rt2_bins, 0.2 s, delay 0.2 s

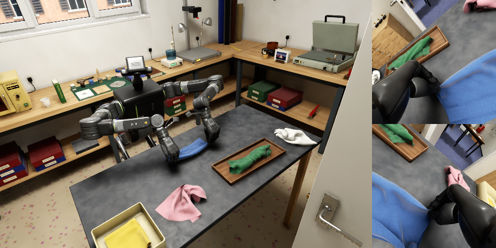R 545 -79 52, -7 3 -100, 100 -1 -7, 0, tips 16 39 125, 22 51 126, 4 51 126, -12 47 121, -27 49 109. L 549 158 51, -8 -4 -100, -100 0 8, 0, tips 16 -41 126, 22 -53 126, 6 -47 125, -13 -47 122, -28 -49 109. Base. Camera 1313 -498 823, -70 47 -54, 59 80 -8

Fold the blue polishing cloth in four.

0 128 128 128 128 128 128 255 128 128 128 128 128 128 128 128 128 128 128 128 128 128 128 128 128 128 128 128 128 255 128 128 128 128 128 128 128 128 128 128 128 128 128 128 128 128 128 128
